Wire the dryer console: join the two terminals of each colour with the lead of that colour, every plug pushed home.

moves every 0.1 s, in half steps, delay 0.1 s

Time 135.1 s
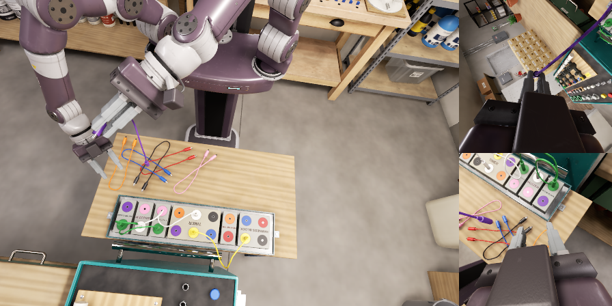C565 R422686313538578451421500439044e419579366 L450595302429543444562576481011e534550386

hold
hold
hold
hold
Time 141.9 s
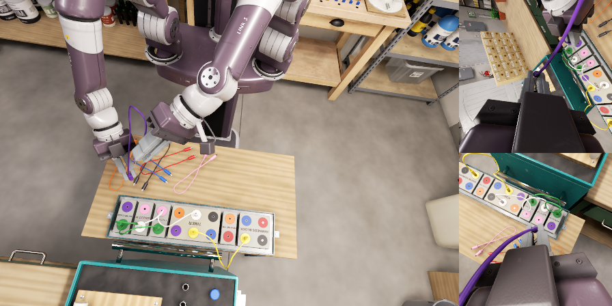C565 R442665300523578441413490452011e442562371 L463622300431560458553580528011e534553378

R456584450511526498500 L540580493553468513500
R473606471517528492500 L540578487552466515500
R485614487519526491500 L536578483549464514500
R493602496513518493500 L531568477539468513500
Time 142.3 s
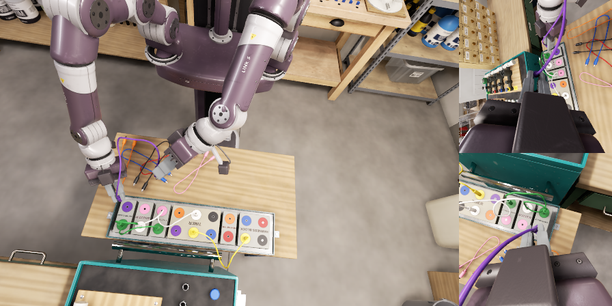C565 R433685290515583446405497468011e437576357 L470640297434568469533564569011e533558368

R499578501 L522550477528474509500
R501544507 L513526488515484505500
R503514506
L504496504
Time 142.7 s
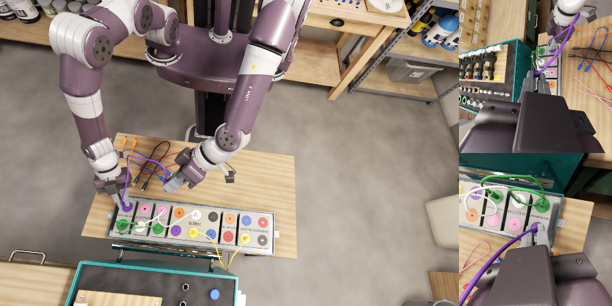C565 R432699290514585449404500473011e435588350 L474650293435570471518552584011e532564360

hold
hold
hold
hold
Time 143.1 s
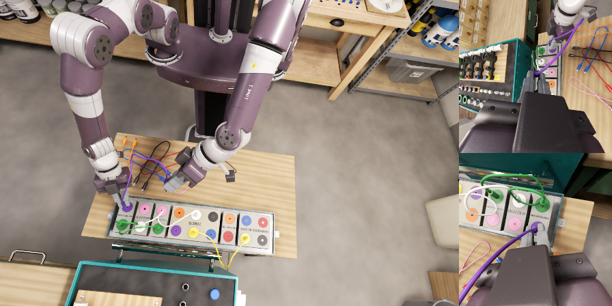C565 R432699290514585449404500473011e435589350 L474649293435570470518552584011e532564360

R500498503 L501496504
hold
hold
hold
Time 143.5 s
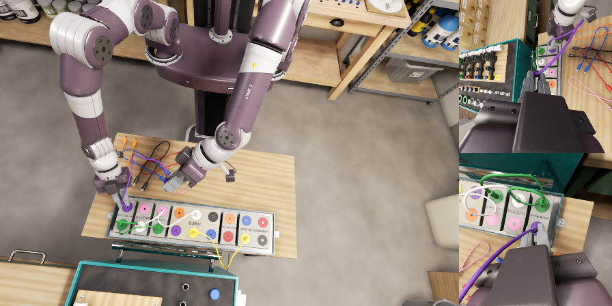C565 R432699290514585449404500473011e434589350 L474649293435570470518552584011e533564360

R503504500
R501510499
R501510499
R501508501
R503508503
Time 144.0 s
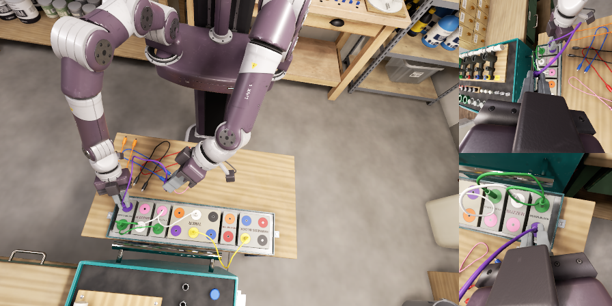C565 R432701289514585449404500473011e434591349 L474649293435570470518552584011e533564360

R503508503
R501506501
hold
R503504500
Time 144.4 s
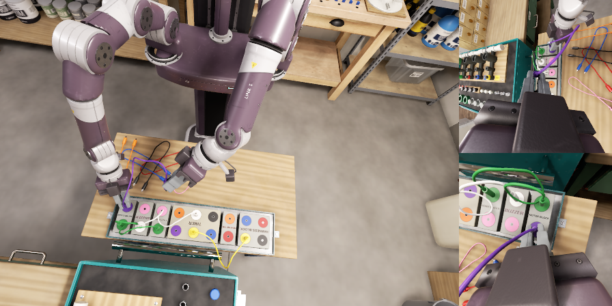C565 R432703289514585449404500473011e434592349 L474649293435570470518552584011e532564360

hold
hold
hold
R501504501
R503508500
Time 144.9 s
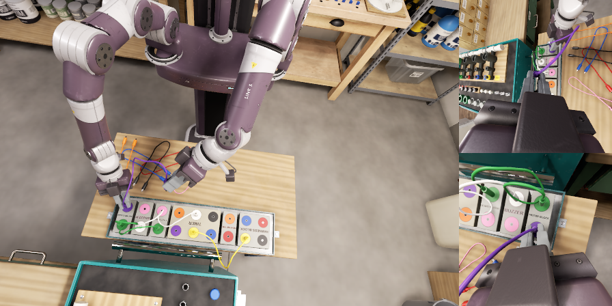C565 R432703289514585449404500473011e434592349 L474649293435570470518552584011e532564360

R503514500
R503516500
R503518500
R503518500
